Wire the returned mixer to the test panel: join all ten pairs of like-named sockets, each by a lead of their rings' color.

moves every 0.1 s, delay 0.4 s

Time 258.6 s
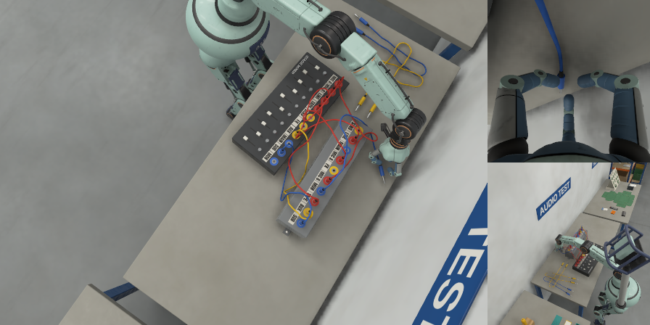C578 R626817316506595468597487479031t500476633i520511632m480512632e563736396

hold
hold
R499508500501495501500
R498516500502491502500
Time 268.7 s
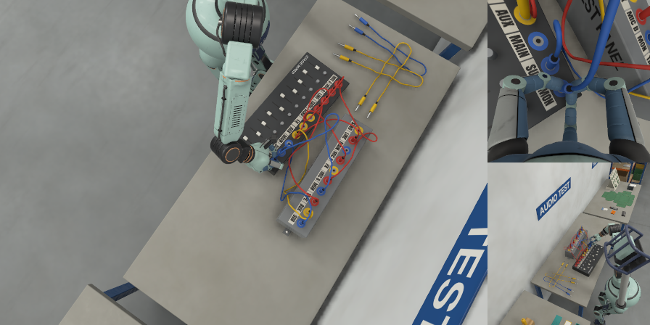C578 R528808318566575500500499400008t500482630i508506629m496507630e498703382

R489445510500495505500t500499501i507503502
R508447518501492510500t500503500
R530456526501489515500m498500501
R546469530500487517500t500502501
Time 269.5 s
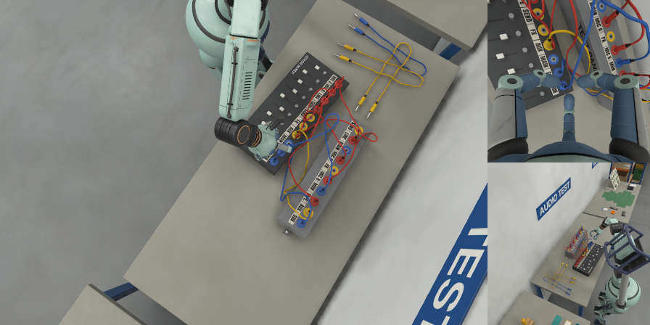C578 R530777327552585507514500401030t500476632i520511632m481512632e502686397

R559496535492483514500
R557499533491484513500
R558503532490484511500
R557512531490483510500
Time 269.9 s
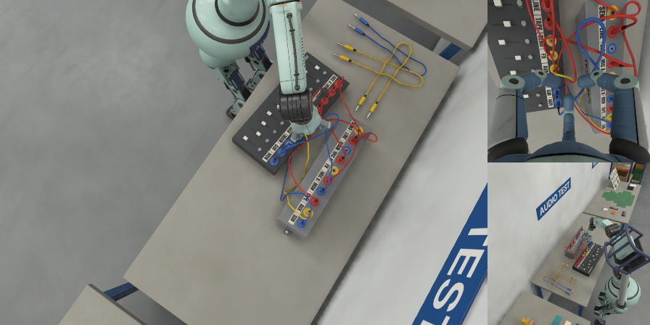C578 R553772341526596509535500407030t500477633i520511632m480512633e517678412

R555522530491484509500
R550531526493486508500
R546539524495487507500
R541546523496488507500
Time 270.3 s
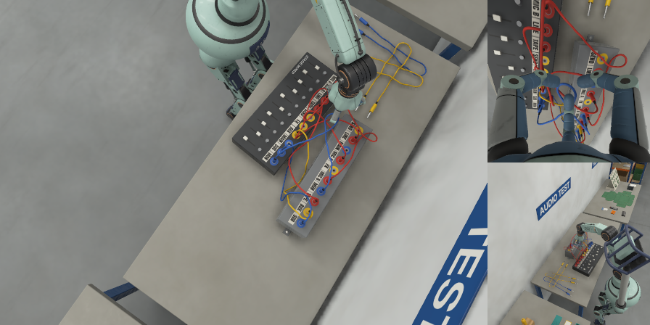C578 R578773356506600498558495419030t500477633i520511632m480512633e528675422

R536549523497489506500
R528548520497491505500
R521546517498493504500
R512536511499496502500
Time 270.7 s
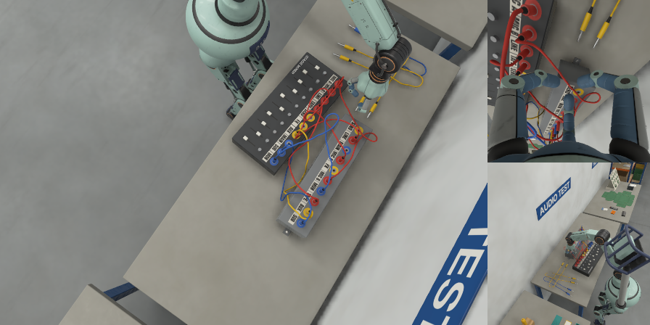C578 R599787367495599488575496434030t500477633i520511632m480512633e542681424

R506526506499498501500
R502513503500499500500
R501504501
hold
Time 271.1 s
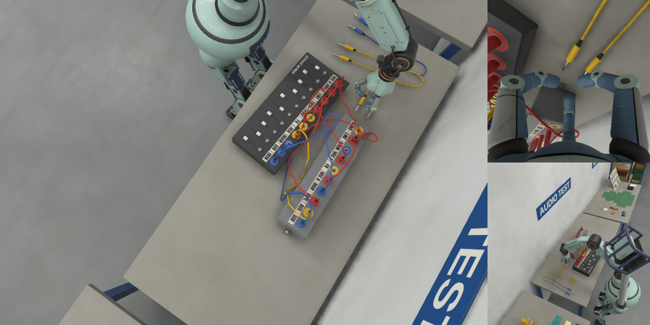C578 R610808375488598483583500444030t500477633i520511632m480512633e557693423

hold
R502506504
R504514507499500500500
R504519507499499501500
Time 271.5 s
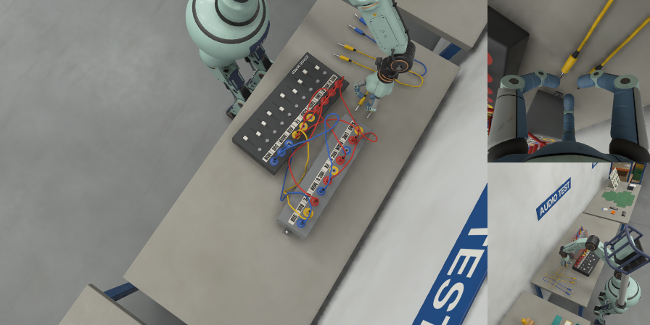C578 R611813376488598483583500445030t500477633i520511632m480512633e560697422

R502520504
R501518502
R500514501
R500507500
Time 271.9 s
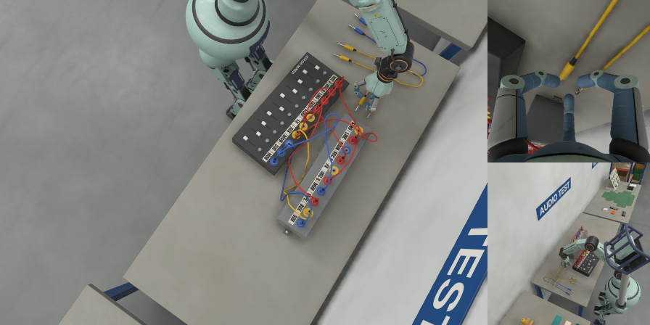C578 R612817378488598482584500445030t500477633i520511632m480512633e562698423

R500502500
Ri501501501
Ri501501502
Rt500505500i497499502m504497500
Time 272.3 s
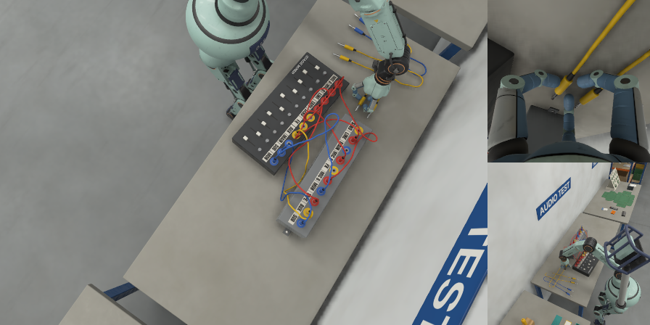C578 R612824379488598482584500445030t500477633i520511631m480512633e565703422

R500502500i497498501
R500503500t500505500i496498501m504497500
R500504500t500504500i497498501m504497500
R499504499t500499500i497498501m504498500
R499504499i502501502m505497500
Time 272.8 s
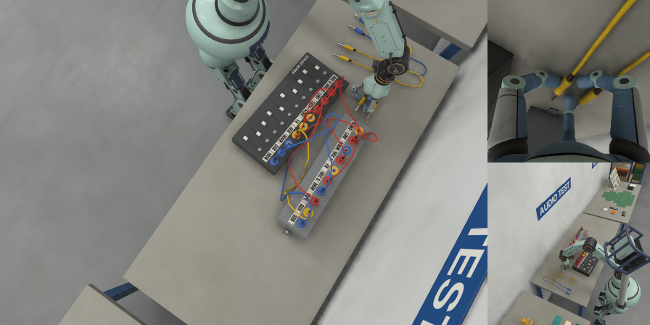C578 R612824379488598482584500446026t500480633i518510632m482510633e565703422

Rt500503498i498499499m504498497
Rt500511494i491495494m510494492
Rt500516490i484491489m515491486
Rt500516490i484489488m515489486
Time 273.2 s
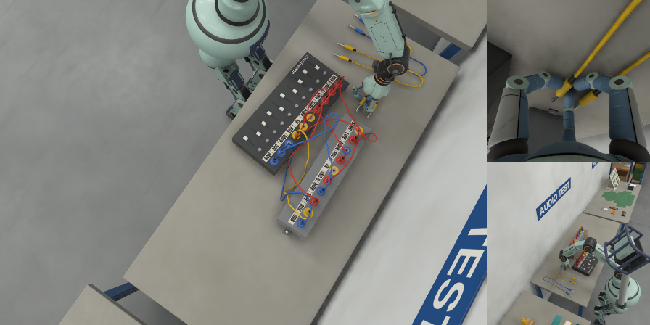C578 R612824379488598482584500446018t500481633i514508631m486508633e565703422

Rt500516490i486488489m512488488
Ri490487491m509487490
Ri490487490m509486490
Rm509486489
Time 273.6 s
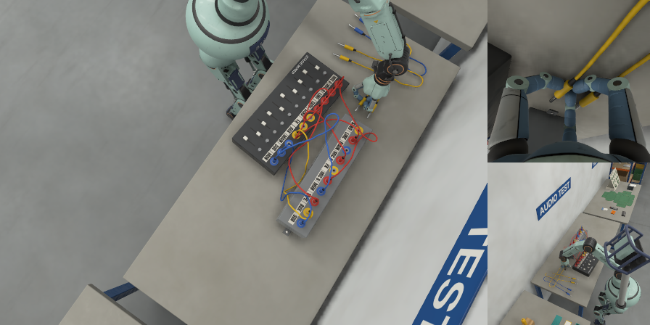C578 R612825379488598482584500446009t500484631i508509628m494508629e565703421

hold
R499499500
R499486500
R498468501501501500500i491486489m508485489
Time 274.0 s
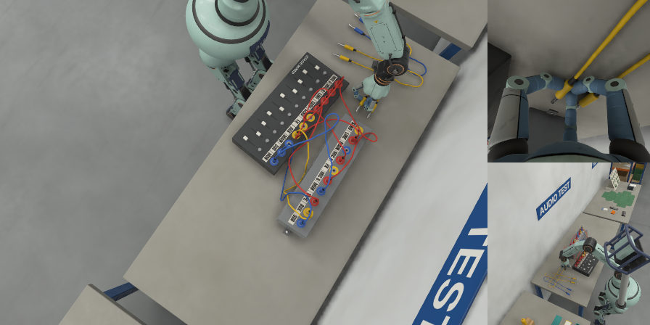C578 R612825379488598482584500446008t500484632i507508629m495508630e565703421

R493452506504501498500
R488444510507501497500
R484441515510502496500m507485489
R481441520512502494500
R480442522513501492500t500516489m506485490
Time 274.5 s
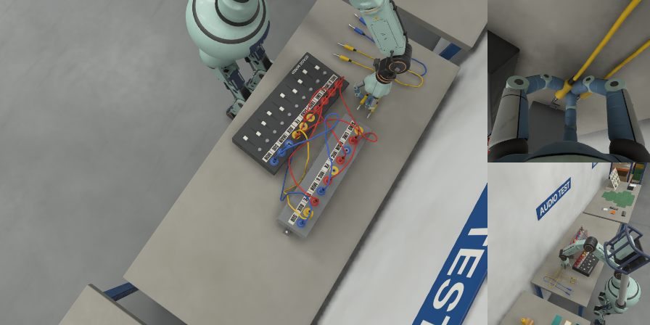C578 R612818379488598483584500445008t500484632i507508629m495508630e562699423

R479443522514500491500
R477443522514500489500
R474445521514501487500
R466447517515503485500i492486489m505484491
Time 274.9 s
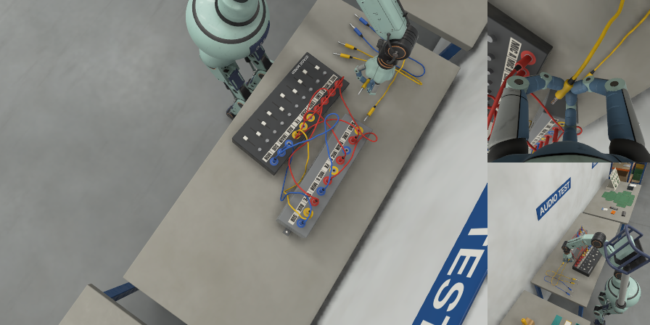C578 R606793386495600496582502443008t500484632i507508629m495508630e548683428

R459453511517506483500
R453466501518511482500
R451481490518515481500
R454495480518518480500i493485489m504484491
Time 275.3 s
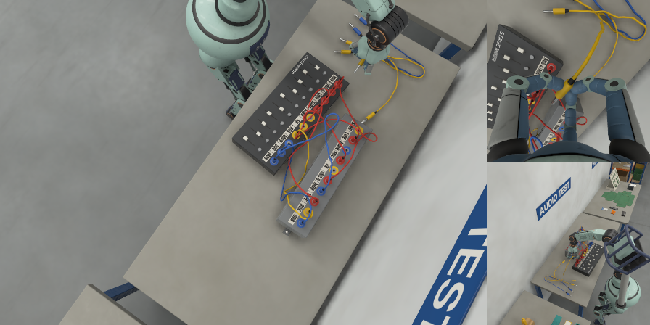C578 R596769396511598515582500443008t500484632i507508629m495508630e528670437

R460506473517519480500
R468515464516519479500m503484492
R475521458515518478500
R483528453512517476500
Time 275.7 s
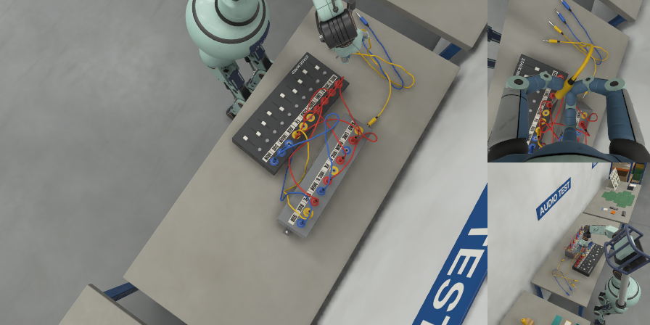C578 R577753397541584535571495430008t500484632i507508629m495507630e513665445

R490534451509516476500
R494542454507514478500m502484492
R496549459504512482500
R498552472502509488500i494484489
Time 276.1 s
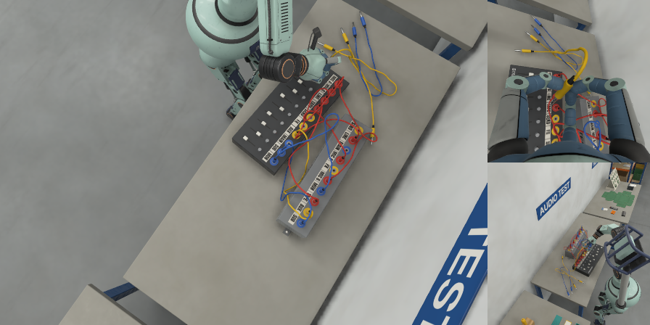C578 R564758383574556536546496412008t500484632i507507629m494507630e512669428

R500552485501506493500
R501543495500503497500
R500532499t500518489i486489487m514489485
R500517501
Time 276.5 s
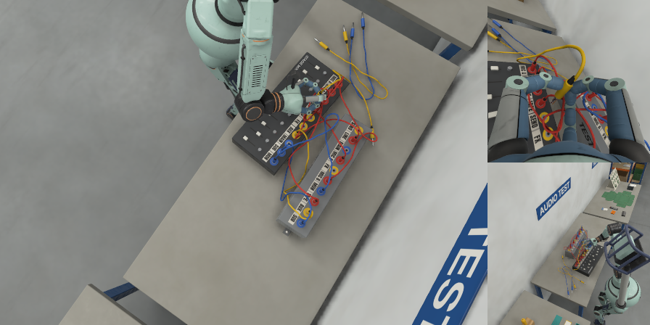C578 R561774362594525523525495403008t500484632i507507629m494507630e508687397

hold
hold
hold
hold
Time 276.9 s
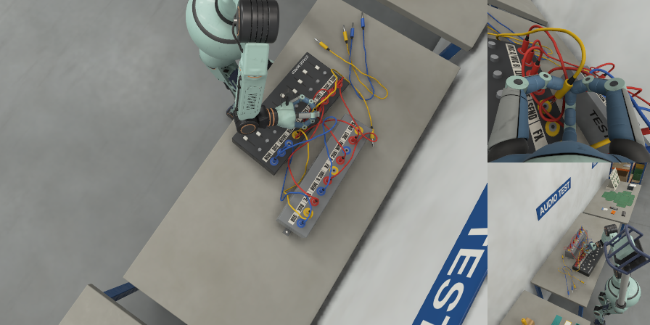C578 R561792358597518518520494402008t500484632i507507629m495507630e508703383

hold
hold
R502503504499500500500
R503506507498500501500
R503504505
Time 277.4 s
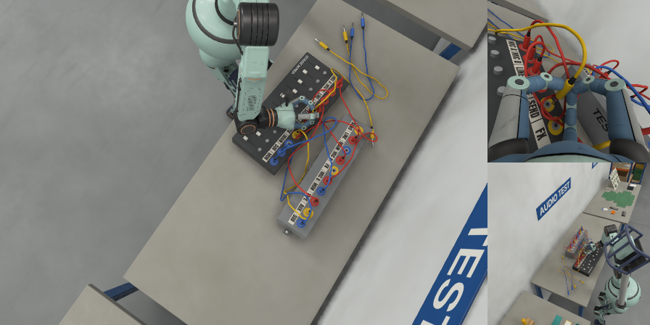C578 R561794358597518518520494402008t500485632i507508630m495508630e508703383

R501501502
hold
hold
hold
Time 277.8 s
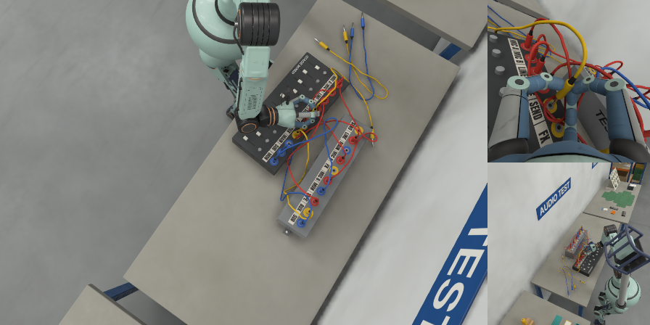C578 R562795360596520518520492402008t500485632i507508630m495508630e508703383

hold
R500501500
R500504500
R500506499
R500506499
R500506500
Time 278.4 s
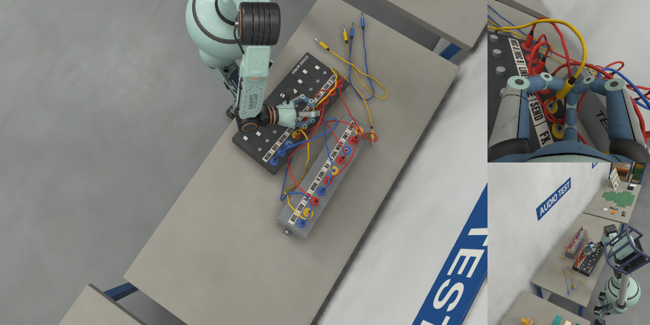C578 R562795360596520518520492402008t500485632i507508630m495508630e509703383

R500506500
R500505499
R500503499
hold
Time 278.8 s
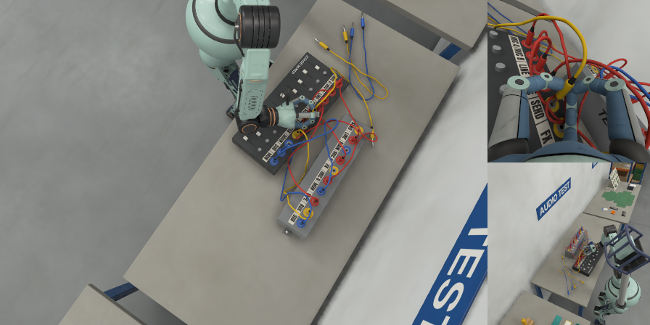C578 R562797360596520518520492402008t500485632i507508630m495508630e509705382

R500501500
hold
hold
hold
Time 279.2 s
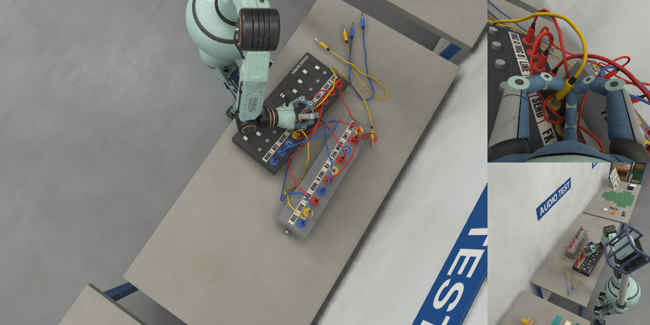C578 R562799360596520518520492402008t500485632i507508630m495508630e509706381

R500500500498500509500t500519487i483486483m516485482
R500501499497500518500t500521485i481485480m518484479
R500500499496500522500t500522484i480484479m519484477
R499502499496500522500i480484478
R499504498497500522500t500522484i479484478m519483476
R499507498497500522500
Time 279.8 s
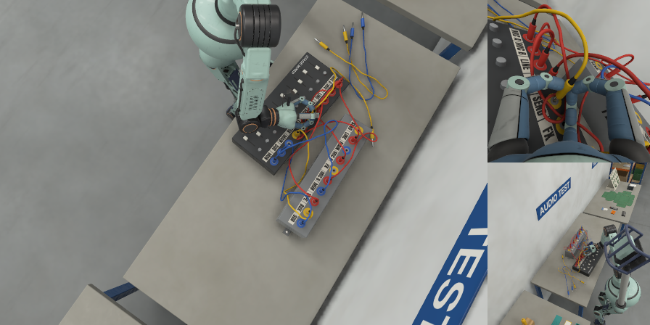C578 R562800360594529517520492402008t500485632i507508630m495508630e509704383

R500511498497500519500
R501515499497500515500
R502517500498500509500
R503517501t500523483i479484477
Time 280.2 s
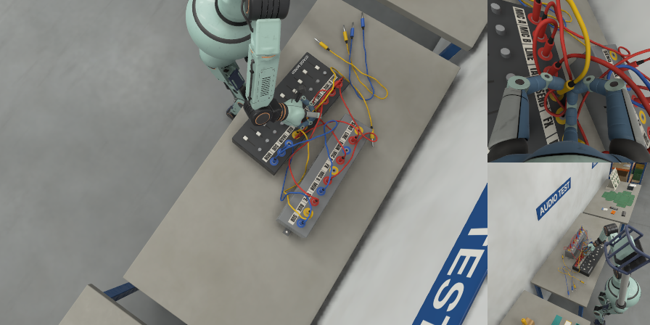C578 R562801360580558515523494403008t500485632i508509630m496509631e513692393

R503514501
hold
Ri478484478
hold
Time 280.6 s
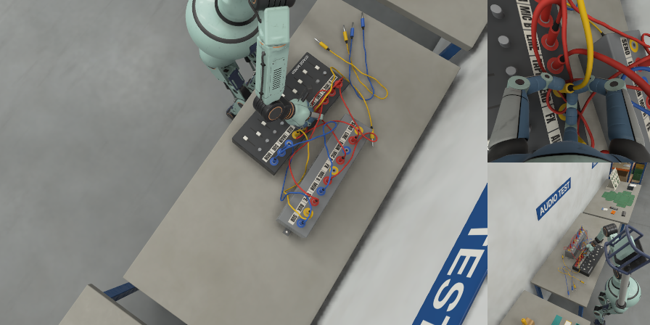C578 R561806359569571513524495403008t500485632i508508630m497508630e517688398

hold
R502514500
R502516500
R503516500m518483477
R503515501
